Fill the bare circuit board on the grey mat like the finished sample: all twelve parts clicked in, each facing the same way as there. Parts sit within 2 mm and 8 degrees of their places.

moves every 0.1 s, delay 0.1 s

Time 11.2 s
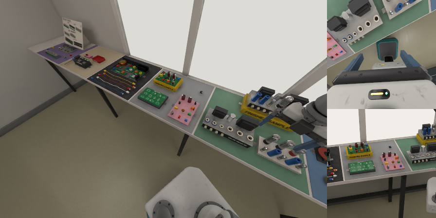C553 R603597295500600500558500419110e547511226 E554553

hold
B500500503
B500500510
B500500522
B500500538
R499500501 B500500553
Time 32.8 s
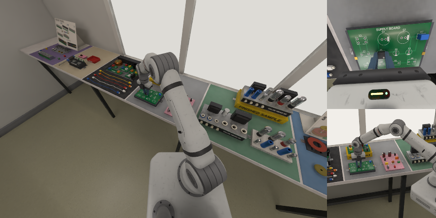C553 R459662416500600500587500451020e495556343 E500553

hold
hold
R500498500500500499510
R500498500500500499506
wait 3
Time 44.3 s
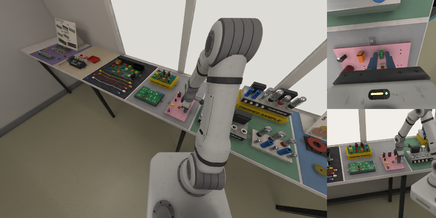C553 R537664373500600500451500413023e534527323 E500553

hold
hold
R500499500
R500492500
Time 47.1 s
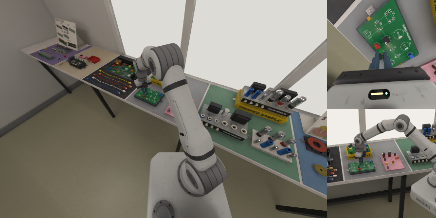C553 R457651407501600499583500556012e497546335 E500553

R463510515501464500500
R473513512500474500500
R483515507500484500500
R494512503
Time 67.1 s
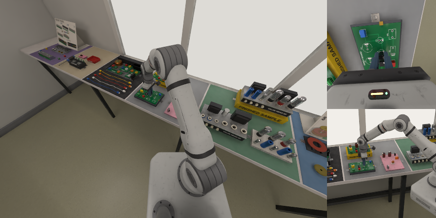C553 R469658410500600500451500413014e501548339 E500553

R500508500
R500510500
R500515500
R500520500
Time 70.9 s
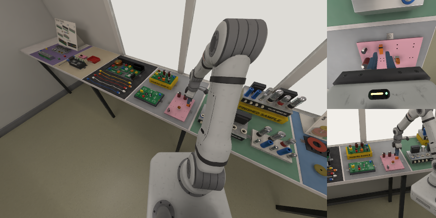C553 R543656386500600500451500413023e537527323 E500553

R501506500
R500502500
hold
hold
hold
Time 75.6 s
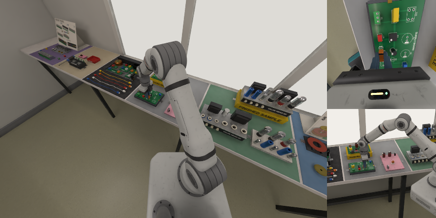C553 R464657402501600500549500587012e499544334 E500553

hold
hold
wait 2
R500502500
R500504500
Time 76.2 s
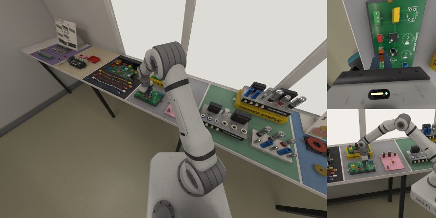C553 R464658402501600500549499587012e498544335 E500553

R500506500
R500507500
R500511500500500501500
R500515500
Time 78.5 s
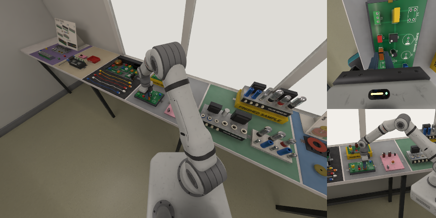C553 R464657402500600500549500587018e498544335 E500553

R517466487
R534479477
R547493468500500499516
R552500464
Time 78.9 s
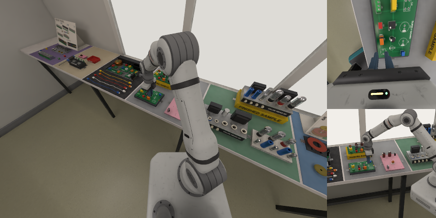C553 R473647396500600500549500587018e504535328 E500553

R551503464
R550506464499500500500
R547509467
R542513471
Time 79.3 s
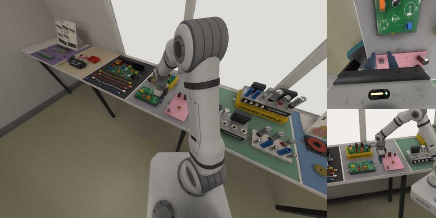C553 R494648381500600500549500587034e514526318 E500553

R531516479
R518517488
R507515495
R502511498
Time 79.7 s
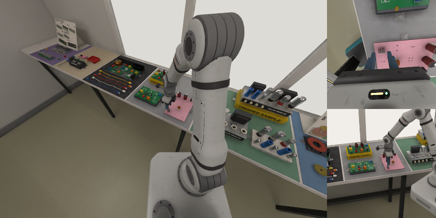C553 R504654374500600500549500587034e520524316 E500553

R501506499
R500502500
hold
hold
hold
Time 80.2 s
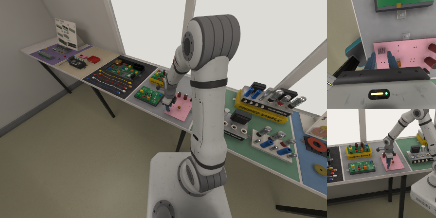C553 R505657374500600500549500587034e520525318 E500553

hold
R500506501
R500513501
R500517500
R500515500
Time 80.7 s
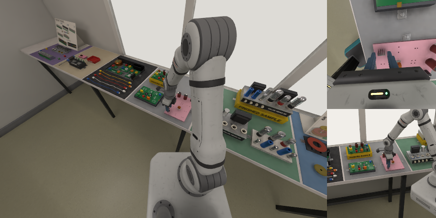C553 R505660374500600500549500587034e519526319 E500553

R500510499
R500507500500500500467
hold
hold
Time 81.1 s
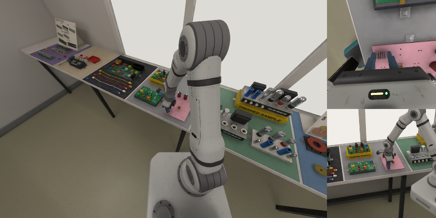C553 R505664374500600500549500587034e518528323 E500553

hold
hold
hold
R500498500
R500492499
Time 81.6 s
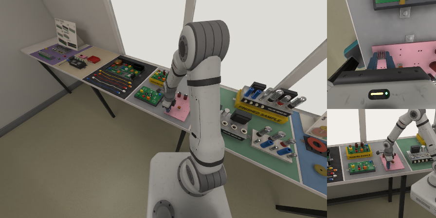C553 R505664374500600500549500587023e518528323 E500553

R499485500500502500500
R493480505500511500500
R486479511500522500500
R480483516500530500500
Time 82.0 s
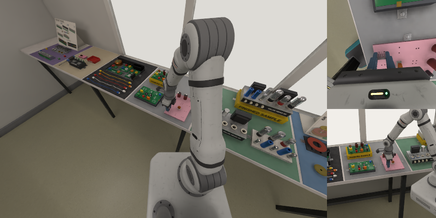C553 R504659374500600500554500584023e518526320 E500553

R478489518500534500500
R477494518500536500500
R477496519500537500500
R477497518501537500500
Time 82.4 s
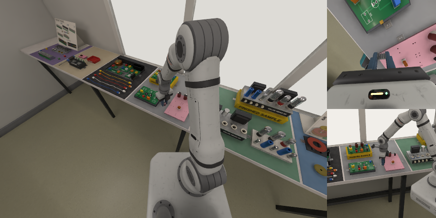C553 R495654381500600500585500553023e515527321 E500553

R477498518501537501500
R476499518501537501500
R477500518500537501500
R477501518500537500500
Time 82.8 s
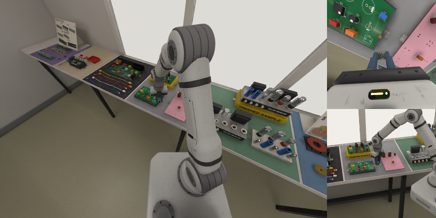C553 R486653388500600500600500504023e511531325 E500553

R478503518500535500500
R482507514500528500500
R488510509500519500500
R494509504501510501500
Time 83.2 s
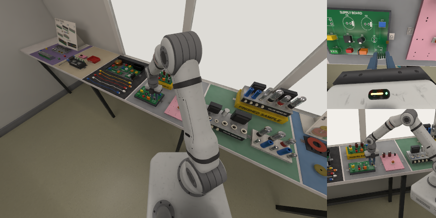C553 R478654395501600500591499459023e506536330 E500553

R499506501
R501503500
hold
hold
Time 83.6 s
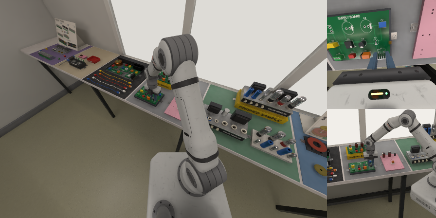C553 R476657396500600500587500451023e505538331 E500553

hold
hold
R500502500
R500504500
R500506500
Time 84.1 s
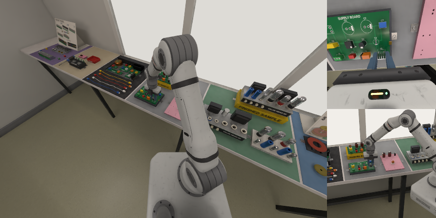C553 R476658396500600500587501451023e505538331 E500553

R500508500
R500510500
R500512500
R500515500
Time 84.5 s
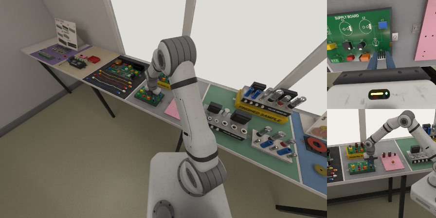C553 R476660397500600500587500451023e504539333 E500553

R500519500
R500520500
R500518500
R500511500499499499500
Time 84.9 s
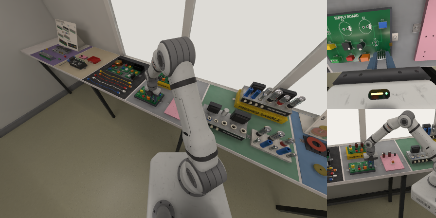C553 R476661398499600501587501451023e504540335 E500553

R500503500
R500500500
R500498500
hold
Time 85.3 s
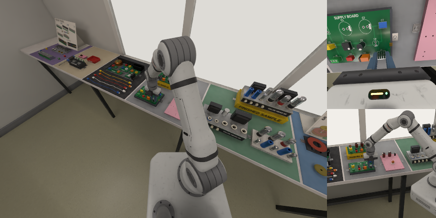C553 R476660397500600500587500451023e504540333 E500553

hold
hold
R500500500500500500500
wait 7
R500500500500500500510
R500500500500500500506
hold
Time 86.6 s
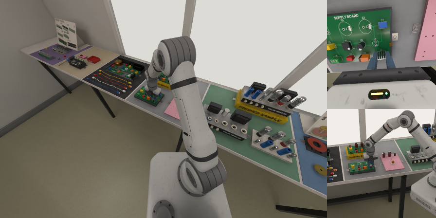C553 R476661397500600500587500451023e504540333 E500553

hold
R500497500
R500489500
R501478500500499500500
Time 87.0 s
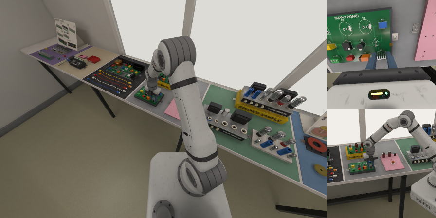C553 R476660397500600500587500451029e504540333 E500553

R504465499500497500500
R512461500500492500500
R532471501500481500500
R552487502500470500497
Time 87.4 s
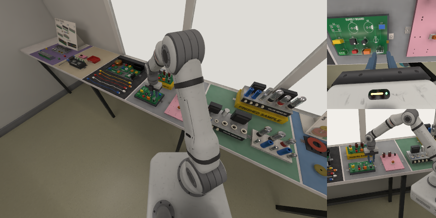C553 R479647397500600500591500458029e507534328 E500553

R563497502500463499500
R564500502500462499500
R563501502500462499500
R563502503500462499500
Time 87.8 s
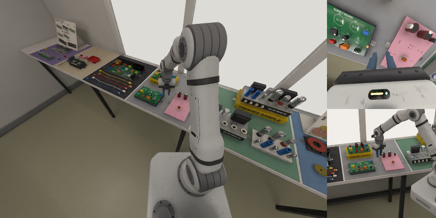C553 R504645398500600500600500506026e518530325 E500553

R563504502500462499500
R562506502500462499500
R562508502500462499500
R561511503499463499500
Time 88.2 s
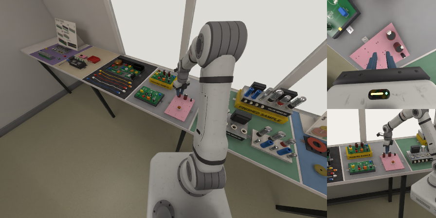C553 R529647399500600500584500555026e530529326 E500553

R554514502500467499500
R545517502500473500500
R528519501500482500500
R514518501500491499500
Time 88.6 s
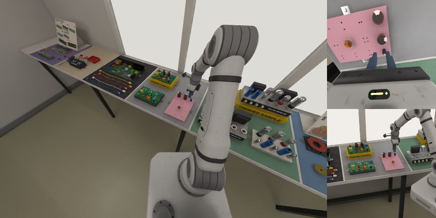C553 R549653399499600500554501584026e540532330 E500553

R504513500500496499500
R501507500
R500503500
hold
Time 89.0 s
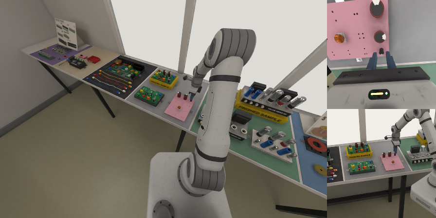C553 R551658400500600500549500587026e542535333 E500553

hold
hold
hold
R500506500
R500511499
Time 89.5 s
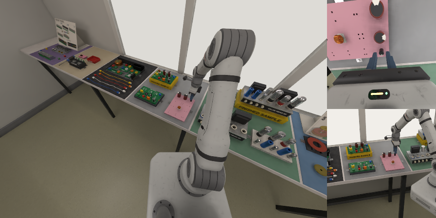C553 R551658400500600500549500587026e542535333 E500553

R500515499500499500500
R500513500
R500510500
R500506500500500500475
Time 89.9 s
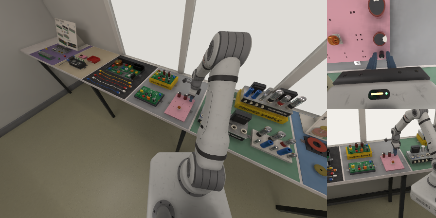C553 R551663399500600500548500588026e542537335 E500553

hold
hold
hold
R500500500
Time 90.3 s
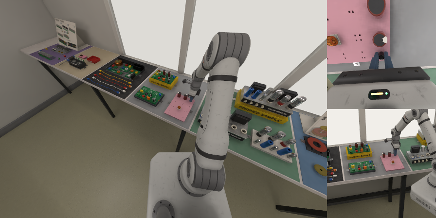C553 R551664399500600500548500588015e542538336 E500553

hold
R500499500
R500492500
R498482500500501500500
R492469500501505500500
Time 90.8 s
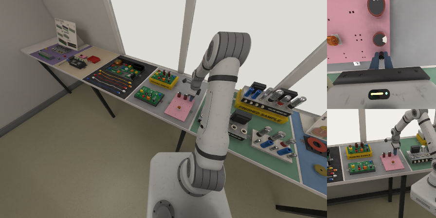C553 R551663399500600500548500588014e542537336 E500553

R482463501500511500500
R465467503500522500500
R449478504500531500500
R440487505500536500500
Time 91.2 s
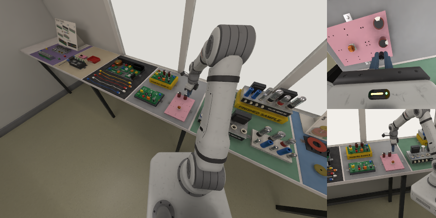C553 R541650400500600500566500575014e538532329 E500553

R439491505500537501500
R440495505500538501500
R439498505500538501500
R438500505500538501500
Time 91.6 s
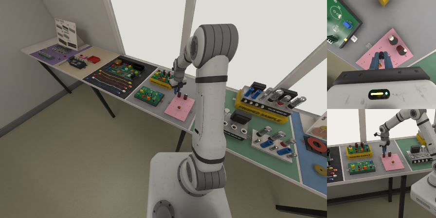C553 R517647402500600500594500533014e527531328 E500553

R439501505500538501500
R440504505500538500500
R441507505500537500500
R446512505501533501500
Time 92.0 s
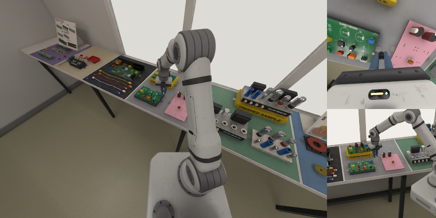C553 R492648404501600500598499482014e515535331 E500553

R456516504501528501500
R473520502500517501500
R489520501500508500500
R499515500
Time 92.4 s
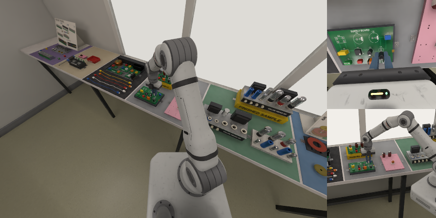C553 R477654406500600500587499452014e506541335 E500553

R501509499
hold
R500501500
hold
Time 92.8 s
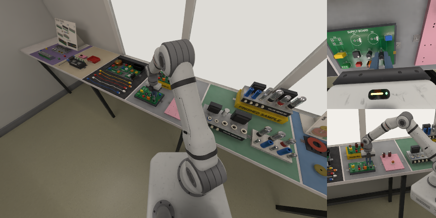C553 R477658406500600500587500451014e505543336 E500553

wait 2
R500502500500499500500
R500504500
R500506500
R500507500
R500510500
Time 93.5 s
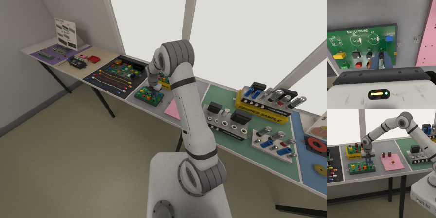C553 R477659406501600500587500451014e505544337 E500553

R500514500
R500519500
R500522500
R500520500
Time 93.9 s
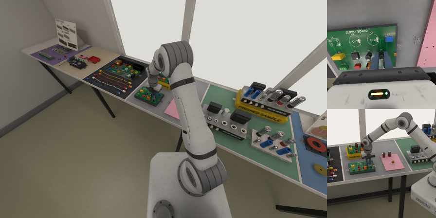C553 R477661406500600501587500451014e504545339 E500553

R500518500
R500511500499500500500
R500503500
R500499500
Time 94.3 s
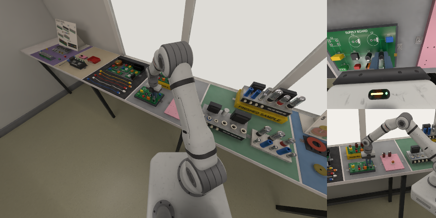C553 R477661407500600501587500451014e504545339 E500553

R500498500
R500497500
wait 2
R500500500
hold
